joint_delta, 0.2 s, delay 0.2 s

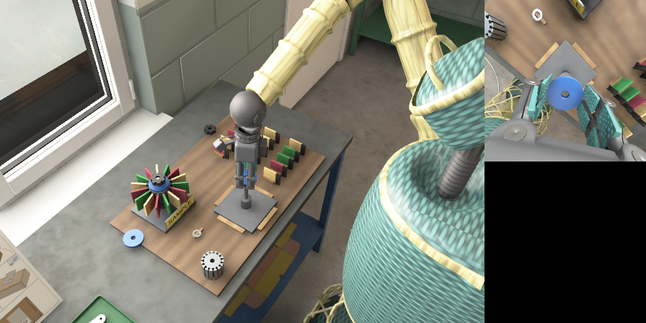R joints 142 19 55 125 -51 -56 48, 511 40 163, 1 1 -100, 50 -87 0, 55. Torso joints 447. Camera 59 681 1046, 40 -56 -73, -81 -59 0

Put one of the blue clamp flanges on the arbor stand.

R492500500502490504507496 T501
